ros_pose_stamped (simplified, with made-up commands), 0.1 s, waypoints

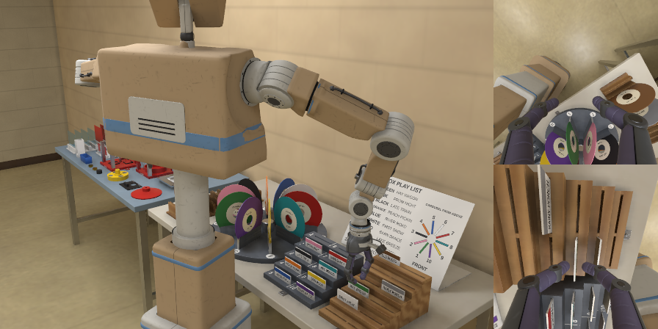R 230 -430 109, 5 -2 -100, -94 34 -5, 18, tips 0 -18 146, 0 17 146. L 267 416 310, -5 -3 -100, 82 58 -6, 52, tips 0 34 146, 0 -34 146. Base. Camera -1020 -877 880, 79 53 -31, 55 -83 -1
right_pose: {position: {x: 0.2303, y: -0.4295, z: 0.1088}, orientation: {x: -0.572, y: 0.820, z: -0.020, w: 0.014}}
right_gripper: {position: 0.0183}
right_thumb: {thumb_x: 0.0000, thumb_y: -0.0176, thumb_z: 0.1462}
right_index: {index_x: 0.0000, index_y: 0.0173, index_z: 0.1464}
left_pose: {position: {x: 0.2665, y: 0.4159, z: 0.3105}, orientation: {x: -0.460, y: -0.888, z: 0.025, w: 0.014}}
left_gripper: {position: 0.0523}
left_thumb: {thumb_x: 0.0000, thumb_y: 0.0345, thumb_z: 0.1457}
left_index: {index_x: 0.0000, index_y: -0.0344, index_z: 0.1464}
base: {forward: 0.0000, left: 0.0000, turn_left: 0.000}

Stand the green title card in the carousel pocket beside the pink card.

right_pose: {position: {x: 0.2304, y: -0.4288, z: 0.1007}, orientation: {x: -0.572, y: 0.820, z: -0.020, w: 0.014}}
right_gripper: {position: 0.0095}
right_thumb: {thumb_x: 0.0000, thumb_y: -0.0126, thumb_z: 0.1462}
right_index: {index_x: 0.0000, index_y: 0.0133, index_z: 0.1464}
left_pose: {position: {x: 0.2666, y: 0.4162, z: 0.3103}, orientation: {x: -0.459, y: -0.888, z: 0.026, w: 0.012}}
left_gripper: {position: 0.0524}
left_thumb: {thumb_x: 0.0000, thumb_y: 0.0344, thumb_z: 0.1453}
left_index: {index_x: 0.0000, index_y: -0.0337, index_z: 0.1463}
base: {forward: 0.0000, left: -0.0002, turn_left: 0.001}
